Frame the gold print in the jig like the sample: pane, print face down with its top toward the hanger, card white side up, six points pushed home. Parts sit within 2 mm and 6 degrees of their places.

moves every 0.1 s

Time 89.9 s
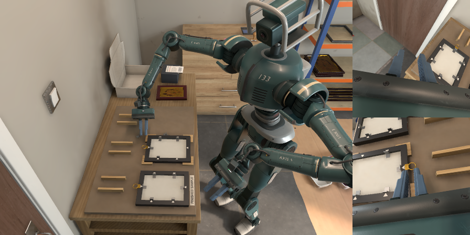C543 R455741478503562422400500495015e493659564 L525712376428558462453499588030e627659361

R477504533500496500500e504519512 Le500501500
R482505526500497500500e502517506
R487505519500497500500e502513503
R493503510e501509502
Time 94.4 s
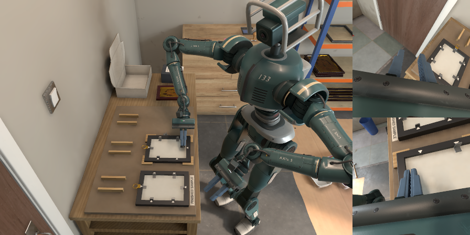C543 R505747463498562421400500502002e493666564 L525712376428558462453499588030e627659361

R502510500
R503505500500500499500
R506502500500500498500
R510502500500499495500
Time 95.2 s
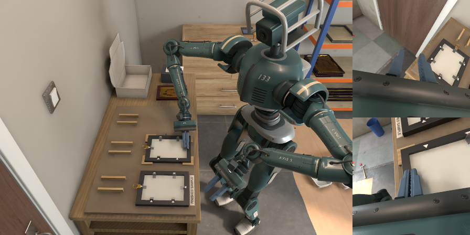C543 R509749462505560420400510501002e493670565 L525712376428558462453499588030e627659361

hold
hold
R506503501502499504500
R499501501502500511500
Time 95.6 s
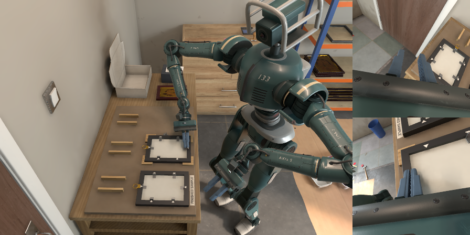C543 R509749462504560420400508502002e493671566 L525712376428558462453499588030e627659361

R497500501502500510500
R497500501501500504511
hold
hold
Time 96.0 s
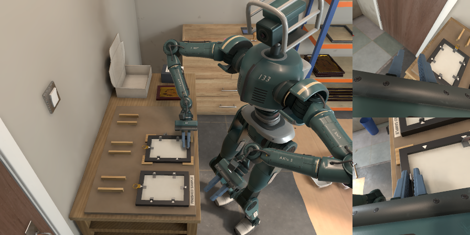C543 R509749463498561421400500502013e493670564 L525712376428558462453499588030e627659361

hold
R500499500
R500494500
R499487502500501500500
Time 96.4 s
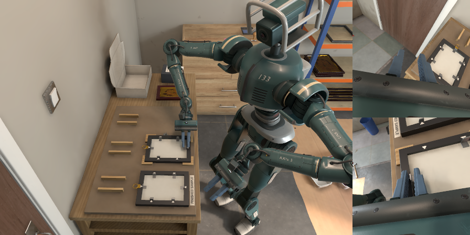C543 R509748463498561421400500502013e493669564 L525712376428558462453499588030e627659361

R490481512500507500500
R479480523500514500500
R470485534500520500500e519496540
R467492538500523500531e526510547
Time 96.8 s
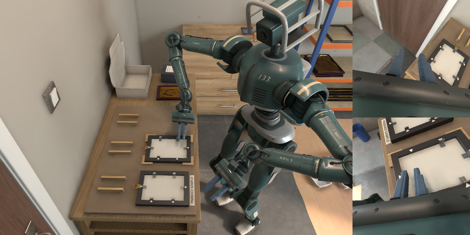C543 R501741471485561422402500519013e497663574 L525712376428558462453499588030e627659361

R470498536500521500500e526514541
R474501530500517500500e521510529
R475503529500516500500
R475505530501517500500
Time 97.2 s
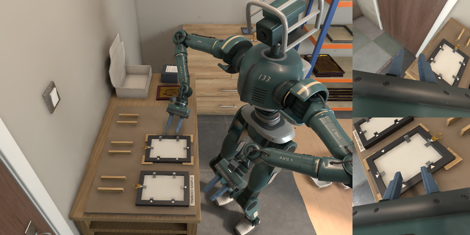C543 R489741485465561430411500545044e506668588 L525712376428558462453499588030e627659361

R479505526500515500500
R485504517500510501500
R492502509500505501500
hold
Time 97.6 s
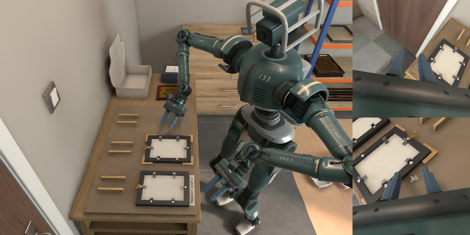C543 R483742493454561436419499558044e510669592 L525712376428558462453499588030e627659361

hold
hold
R500505497500500500476
R500511494500501499500
R500517492
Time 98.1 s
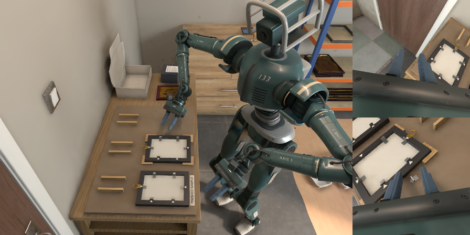C543 R483744492454562436419500559033e508670590 L525712376428558462453499588030e627659361

R500519491500501500500
R500517494
R500513498
R500507500
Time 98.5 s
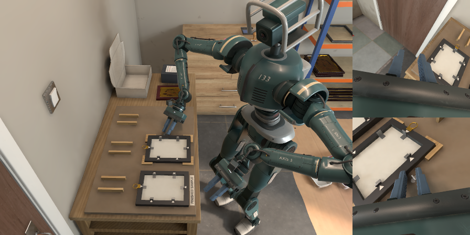C543 R483751489453562437420500560020e505674586 L525712376428558462453499588030e627659361

hold
R500501500
R500501500501500500480
hold
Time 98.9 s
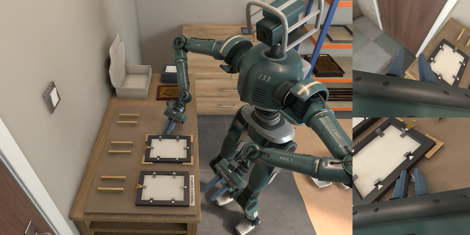C543 R483752489453562437420499560010e505674586 L525712376428558462453499588030e627659361

R500500500500500500500
R500500500
hold
hold
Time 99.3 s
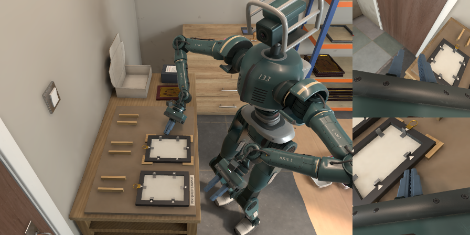C543 R483752489453562437420500560002e505674586 L525712376428558462453499588030e627659361

R500491500
R501481497500502500500
R504475484500511500500
R508476470500521500500
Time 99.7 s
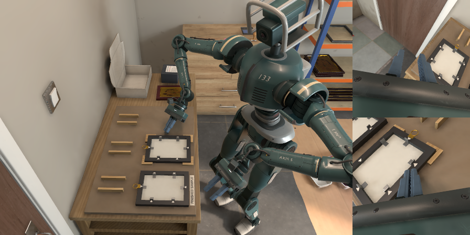C543 R484744485447562442426500567002e504673584 L525712376428558462453499588030e627659361

R511484464500526500500
R512493464500526500500e471523426
R513500463500528500500
R514502459500530500500
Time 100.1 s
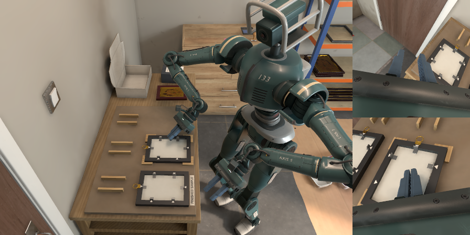C543 R489742470429562466457501590002e492682555 L525712376428558462453499588030e627659361

R517504456500533500500
R518505456501533501500
R516505465501527500500
R512504476500518500500
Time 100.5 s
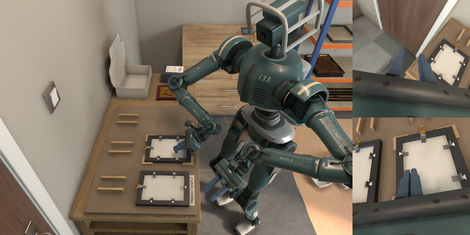C543 R496744454422562499498499600002e498696520 L525712376428558462453499588030e627659361

R506502489
R502501497500502500500
R500500500500500500500
hold
R500501500
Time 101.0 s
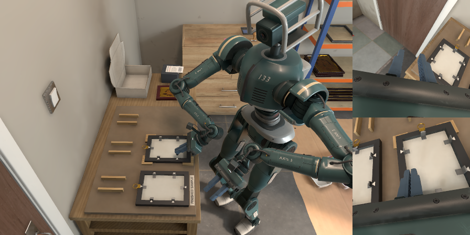C543 R497744452422562502503500600002e501698515 L525712376428558462453499588030e627659361

R499507500
R499512500
R499512499
R500509499
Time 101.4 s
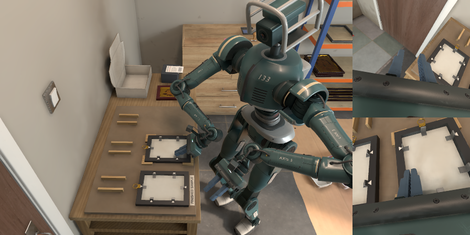C543 R496748452422562502503500600002e502699515 L525712376428558462453499588030e627659361

R500506497499499500500
R500503494497499500500
R500502491495499500500
R501502489492499500500
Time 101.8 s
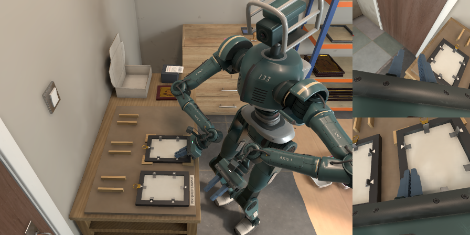C543 R496749450421562499502504600002e502700514 L525712376428558462453499588030e627659361

R501503488490498500500
R502503486489497499500
R502503487491497499500
hold
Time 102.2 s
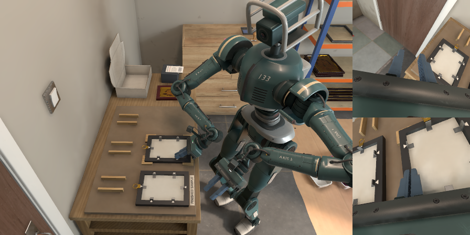C543 R496749449421561494502513599002e503701516 L525712376428558462453499588030e627659361

hold
hold
R501502495505498498500
R500501501512500498500
R500500502511500498500
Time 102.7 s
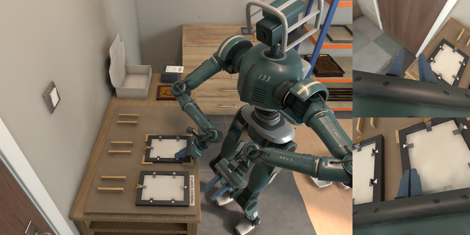C543 R496749449421562499502504600002e503700513 L525712376428558462453499588030e627659361

R500500501505500499511
R500500501
hold
hold
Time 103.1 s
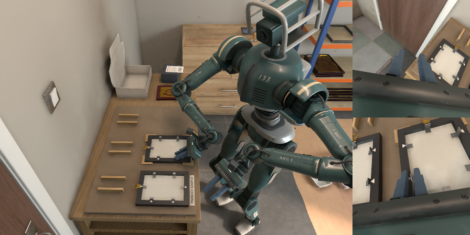C543 R496749449422562502502500600013e503700513 L525712376428558462453499588030e627659361

R500499500
R500491500
R500482500500499500500
R502473500500495501500
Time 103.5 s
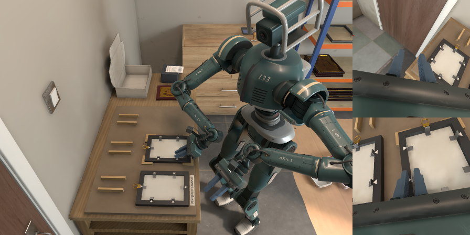C543 R496746449422562502502500600013e502699513 L525712376428558462453499588030e627659361

R504468500500491501500
R507468499499485501500
R509472499500481501537
R509476499500481501500
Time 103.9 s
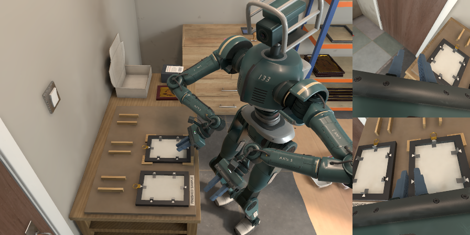C543 R499733449422561486482500598018e497691517 L525712376428558462453499588030e627659361

R508481499500484501500
R505489500500491500500
R502496500500497500500
hold
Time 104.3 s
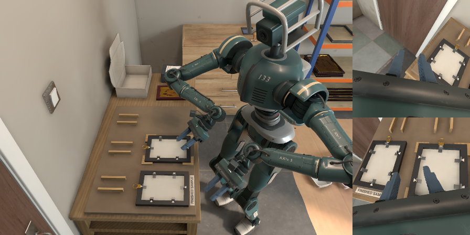C543 R501728449425561474468501595050e494687521 L525712376428558462453499588030e627659361

hold
hold
hold
hold
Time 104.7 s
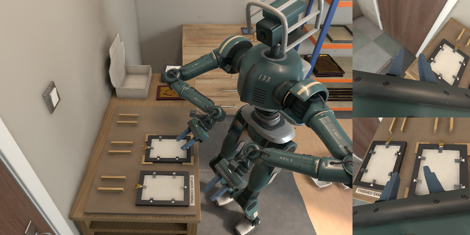C543 R501728449425560474468501595050e494687521 L525712376428558462453499588030e627659361

hold
hold
hold
hold
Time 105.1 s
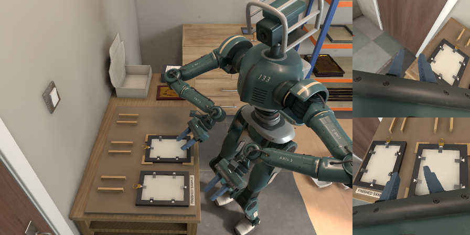C543 R501728449425560474468501595050e494687521 L525712376428558462453499588030e627659361

done
